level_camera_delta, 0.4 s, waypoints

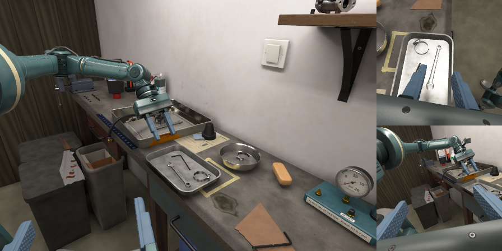R -111 210 183, -30 7 95, 95 -2 30, 110. L -64 308 603, 43 74 -52, -84 11 -53, 42. Camera 445, 1 42 91, 100 -3 0

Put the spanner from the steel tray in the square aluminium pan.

R500500500500500500500 L542552463510505522500
